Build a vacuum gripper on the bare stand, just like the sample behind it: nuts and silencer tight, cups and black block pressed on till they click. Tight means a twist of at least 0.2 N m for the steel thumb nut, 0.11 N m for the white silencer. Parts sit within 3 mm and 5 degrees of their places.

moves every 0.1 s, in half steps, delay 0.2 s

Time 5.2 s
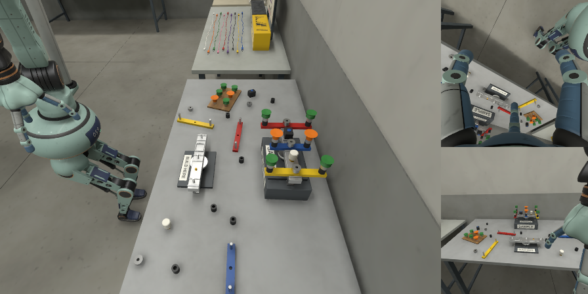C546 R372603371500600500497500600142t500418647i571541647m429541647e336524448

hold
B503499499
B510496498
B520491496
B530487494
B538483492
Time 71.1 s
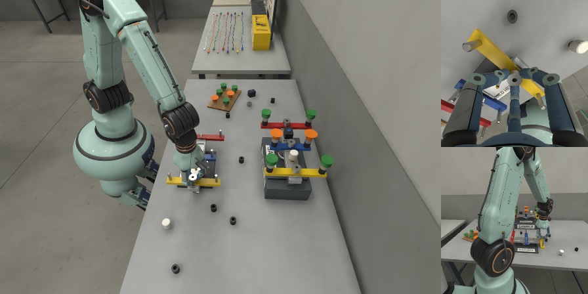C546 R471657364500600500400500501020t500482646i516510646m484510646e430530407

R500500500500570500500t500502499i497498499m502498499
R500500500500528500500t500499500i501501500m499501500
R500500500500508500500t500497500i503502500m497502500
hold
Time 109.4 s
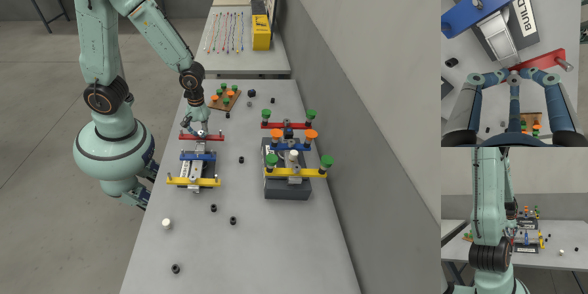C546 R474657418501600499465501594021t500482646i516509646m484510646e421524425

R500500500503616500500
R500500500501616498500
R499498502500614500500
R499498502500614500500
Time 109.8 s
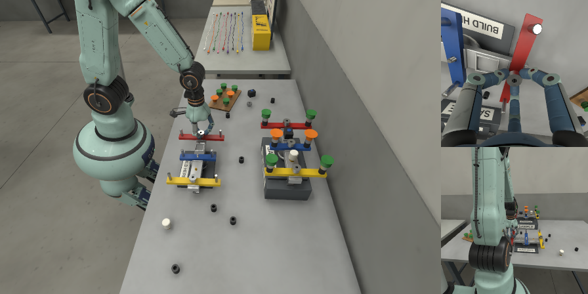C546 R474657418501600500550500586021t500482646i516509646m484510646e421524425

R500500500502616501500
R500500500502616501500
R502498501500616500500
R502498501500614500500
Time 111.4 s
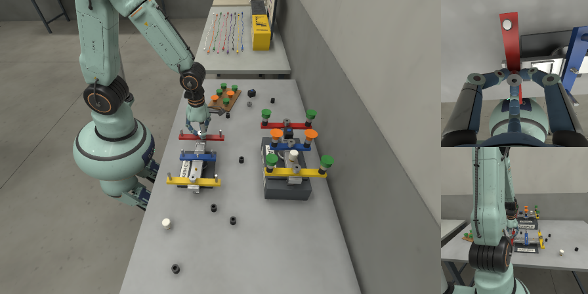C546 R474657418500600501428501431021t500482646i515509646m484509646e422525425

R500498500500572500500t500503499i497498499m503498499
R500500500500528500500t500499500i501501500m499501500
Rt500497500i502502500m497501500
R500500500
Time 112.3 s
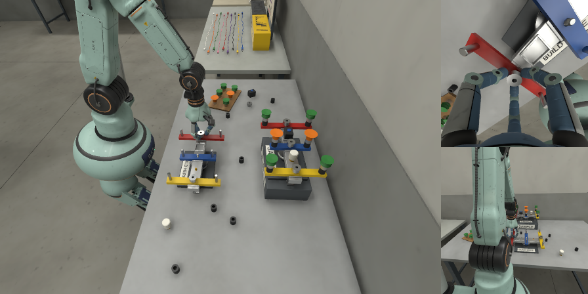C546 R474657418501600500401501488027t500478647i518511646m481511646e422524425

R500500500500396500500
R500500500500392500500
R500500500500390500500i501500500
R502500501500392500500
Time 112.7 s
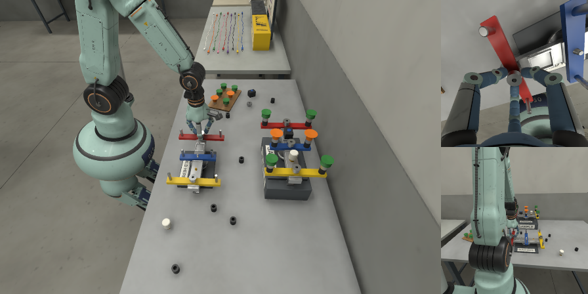C546 R474657418500600501421501438028t500478647i519511646m481512646e422525425

R502500501498390499500
R500500500498390499500
R500500500500392500500
R500500500499392502500
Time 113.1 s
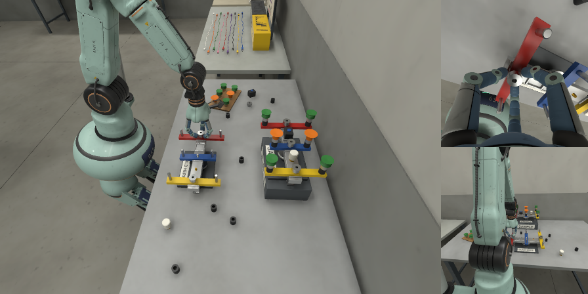C546 R474657418500600500504500400029t500478647i520511646m481512646e422525425

R500500500499390502500
R500500500500390500500
R500500500500390500500
R500500500500392500500
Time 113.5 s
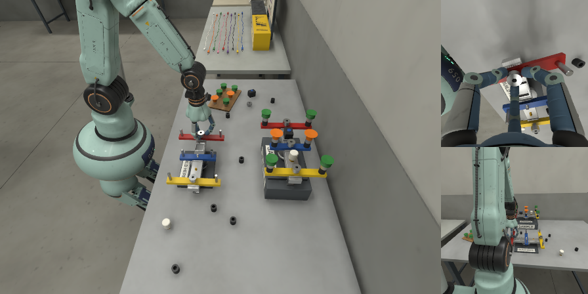C546 R474657418499600500577500436029t500478647i520511646m481512646e422525425

R500500500500392500500
R500500500500392500500
R500500500500392500500
R500500500498390499500
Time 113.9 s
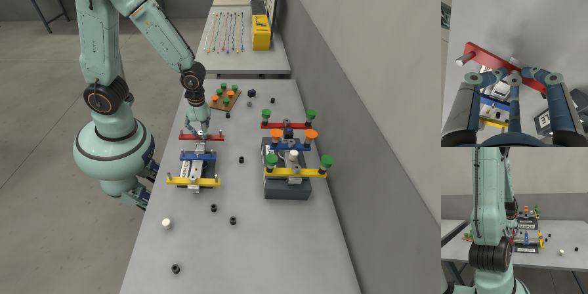C546 R474657418500600500599500513029t500478647i520511646m481512646e422525425

R500500500498390499500
R500500500499390502500
R500500500499390502500
R500500500500390500500
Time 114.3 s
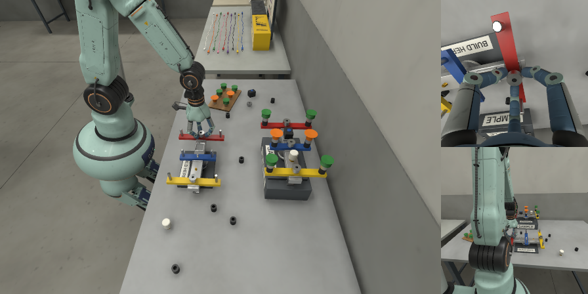C546 R474657418501600499565500576029t500478647i520511646m481512646e422524425

R500500500500392500500
R500500500498400499500t500505500i496498500m503498500
R500500500498434499500
R500500500500472500500t500505500i496498500m504497500
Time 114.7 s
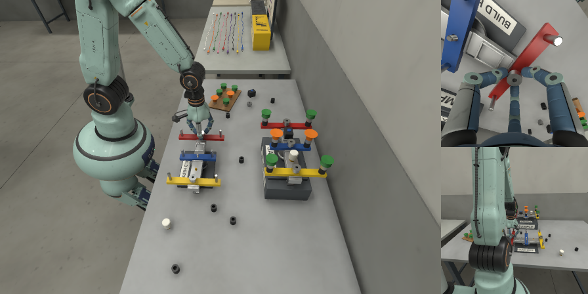C546 R474657418500600500487500599029t500478647i520511646m481512646e422524425

R500500500t500500499i501500500m504497501
Rt500502499i498499499m501500500
R500500500500500500500t500506498i493496497m505497497
Rt500509497i489494495m508495495
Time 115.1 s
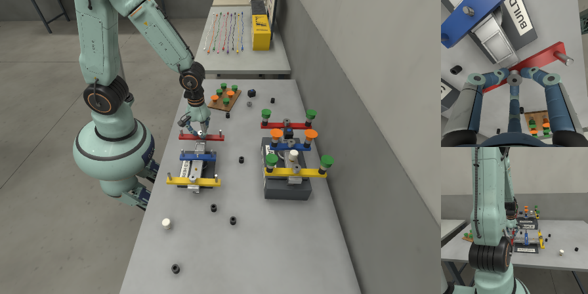C546 R474657418501600500458500591023t500480647i518510647m484510647e422524425

hold
R500500500500508500500t500510496i488493494m511494494
R500500500500546500500t500517491i479487487m520488487
R500500500500586500500t500524486i471483479m528483479
R500500500500602500500t500526485i469483477m530482477
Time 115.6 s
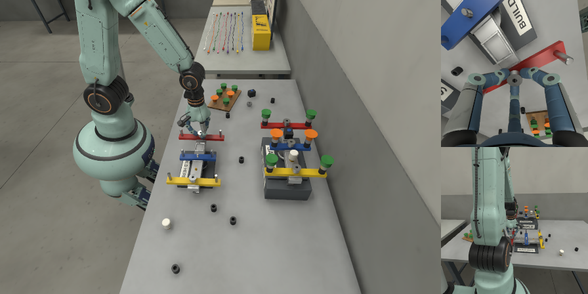C546 R474657418501600500472500596020t500482647i517509646m485510646e422524425

R500498500500606500500t500528483i466482473m532480473
R502498501503608500500t500530480i463481469m535478469
R502498501503610500500t500531479i461480467m536477467
R500498500500610500500
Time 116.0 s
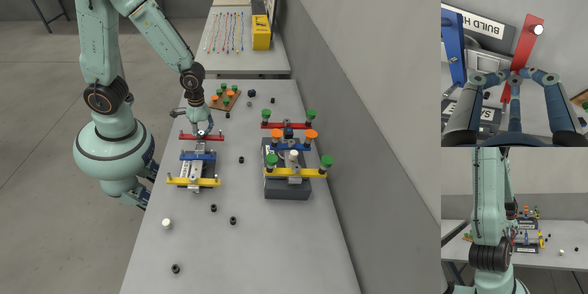C546 R474657418500600499549500587018t500484646i516508646m486510646e422525425

R500498500500606500500
R500498500500608500500
R501498498500608500500
R501498498501608498500
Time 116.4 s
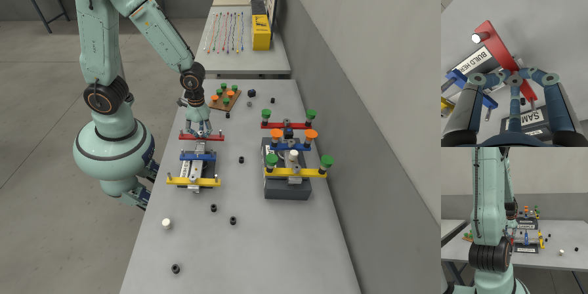C546 R474657418500600499595501533018t500484646i516508646m486510646e422525425

R501498498501608498500i461482467m535476466
R501498498500610500500
R501498498500606500500
R500498497501584498500
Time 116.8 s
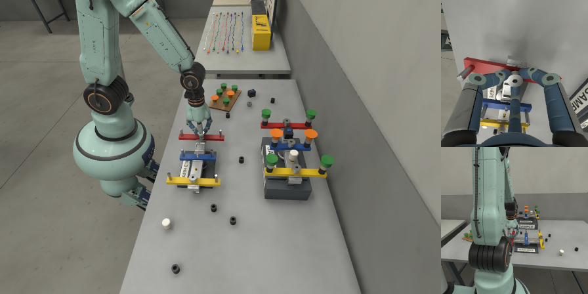C546 R474657418499600500582500443018t500484646i516508646m486510645e423525425

R500498497501564498500
R498498499500554500500
R498498499500552500500
R498498499500552500500
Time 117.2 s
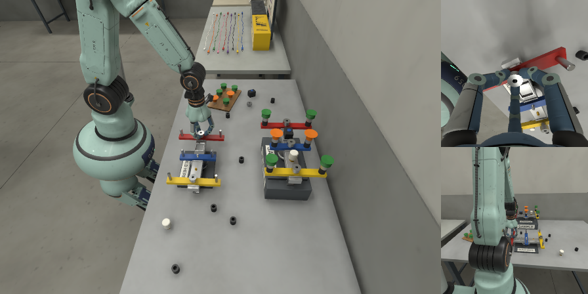C546 R474657418499600500541500409018t500484646i516508646m486510645e422525425

R498498499500552500500i460484467m535475467
R498498499500552500500
R498498499500554500500i458486467m533473467
R498498499500554500500
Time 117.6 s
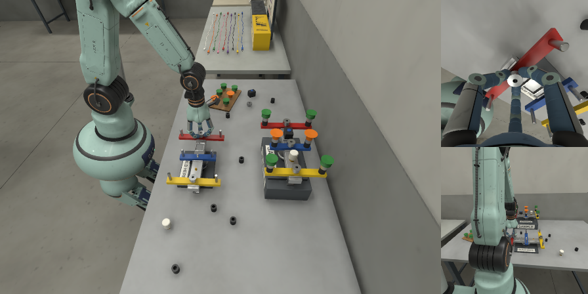C546 R474657418500600500503500400018t500484645i517506646m487512645e422525425

R498496499500550500500i457488466m531471467
R498496499500538500500
R500498497500526500500t501530480i456491467m530469467
R500498497500520500500
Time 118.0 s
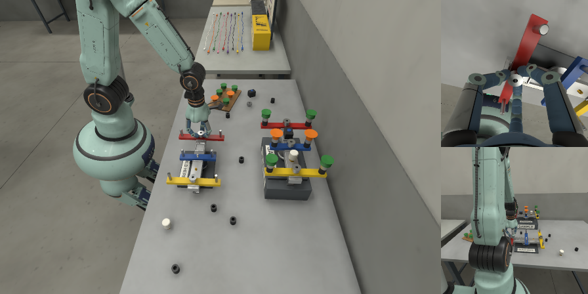C546 R474657418500600501471500404018t500484645i518504645m489513645e422525425

R500500500500494500500t501530480i455493467m529467466
hold
Rt501530480i455493467m528466467
hold
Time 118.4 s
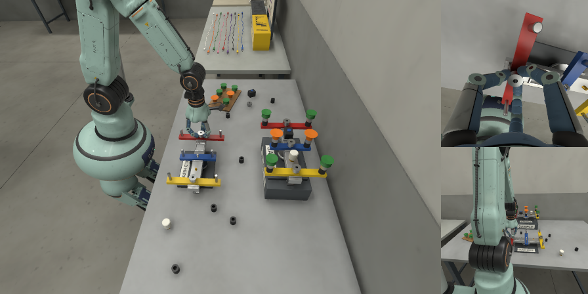C546 R474657418500600501468501405018t500484645i518504645m489513645e422525425

Rt501530480i455494466m528466466
Rt501518490i470492482m522479482
Rt500502499i497499499m502498499
R497498500t500498500i502500500m499501500
Rt500496500i503502500m497501500
Rm497501500
R500498500
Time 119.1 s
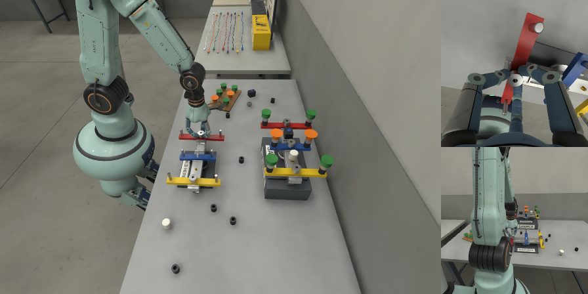C546 R474657418500600501468501405023t500482646i521505646m488515645e422525425

Rm499500500
R500498500498500499500
R500490500
R500470500
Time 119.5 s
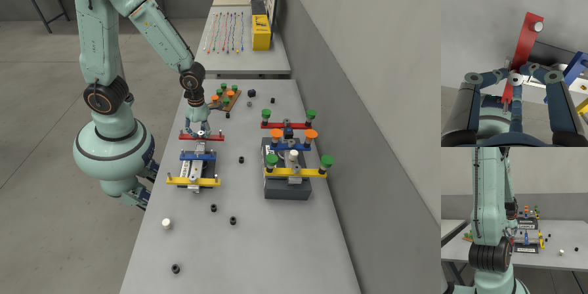C546 R474657418500600500467500405027t500480646i522506646m485515645e422524425

R505444507500494500500t500497500i501503500m496500500
R515418520500484500500t500496501i500505501m495499501
R532424542500466500500t500496501i500505501m494498501
R558456571499442502500
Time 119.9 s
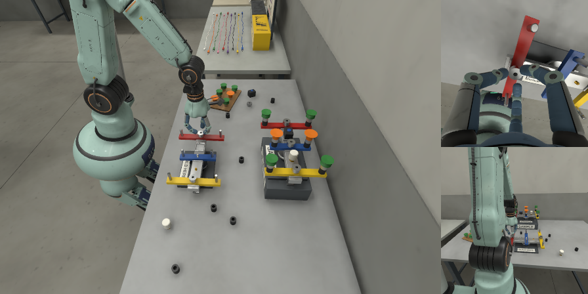C546 R474650419501600500469500405028t500479646i522507646m484515645e416523426

R576490594500426503500i500502500
R580512600502420501500
R580522600503420500500
R578530601501420498500
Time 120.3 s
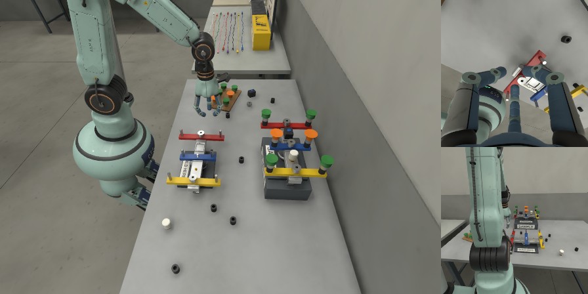C546 R486639433500600499509499400033t500475646i522512647m479513646e417523428

R578534601501420498500
R577538598503422500500
R577542598503422500500
R576544597501422498500
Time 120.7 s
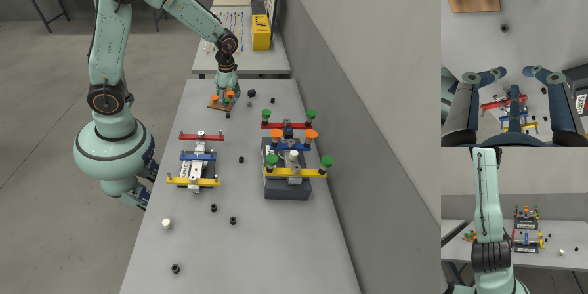C546 R505646458500600499570500429034t500475647i522512647m479513646e441534438

R576546594501424498500
R574548592501426498500
R565546582501434498500
R552542566503446497500
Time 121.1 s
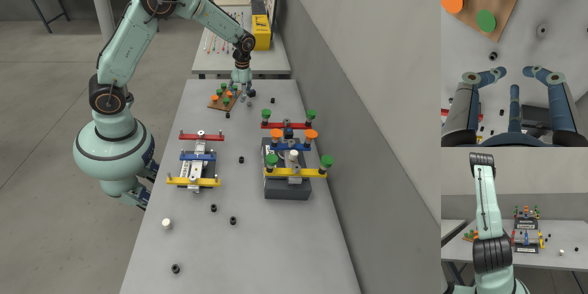C546 R522655479499600499598501479034t500475647i522512647m479513646e457549450

R540536549503458497500
R527528533501472498500
R516518518501486498500
R505508507501494498500
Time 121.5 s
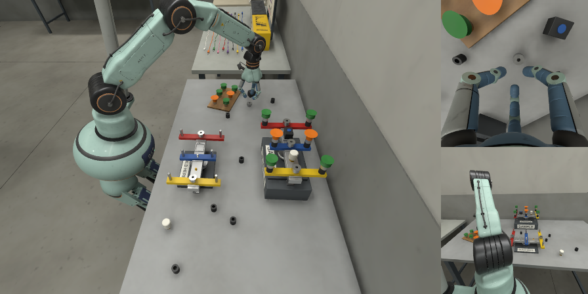C546 R533663492500600500599500517034t500475647i522512647m479513646e465561457

R500502500
hold
hold
hold
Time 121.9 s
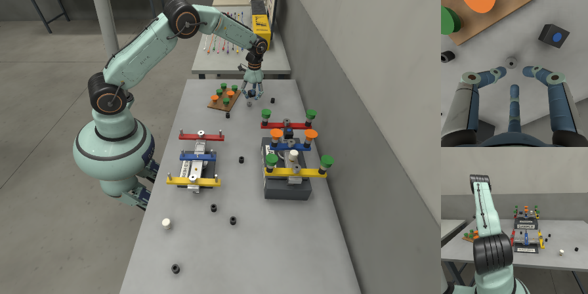C546 R534665493500600500598500521034t500475647i522512647m479513646e465562458

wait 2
R493516502
R486534504
R486542504
R490542502t500501500i499500500
